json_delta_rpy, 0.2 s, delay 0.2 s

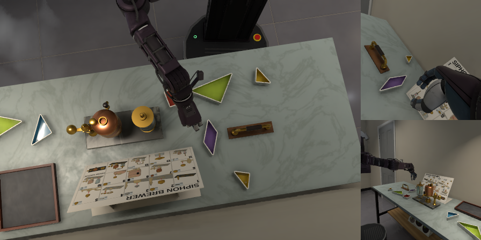R 561 -228 200, -1 -1 -100, 89 45 -1, 30, tips 13 18 104, 20 61 105, 5 61 105, -9 34 55, -18 32 50. Base. Camera 759 -268 1266, -18 0 -98, -1 100 0

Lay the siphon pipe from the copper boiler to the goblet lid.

{"arm": {"position": {"x": 1.9, "y": 42.3, "z": -16.2}, "rotation": {"roll": -0.2, "pitch": 0.2, "yaw": -2.7}}}
